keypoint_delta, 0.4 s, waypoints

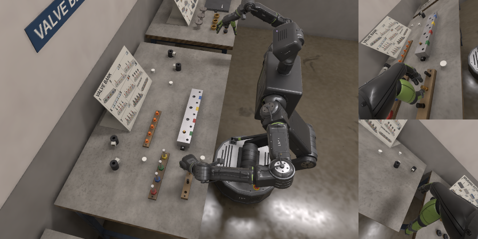R 304 993 1474, 1 100 0, -97 1 24, 96, tips 15 -12 123, 23 106 124, 6 106 125, -10 40 66, -21 39 60. L 51 1136 565, -3 100 4, 44 5 -90, 18, tips 15 -30 124, 24 -62 125, 6 -62 125, -10 -40 66, -21 -39 60. Base. Camera 1212, 0 80 61, 100 1 0

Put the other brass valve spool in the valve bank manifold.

R500500501499501499499500499t500500500i499500500m499500500r500499501l500500500 L498519498494499512505500490t499494501i500509500m500508500r500500500l500500500 B500500500
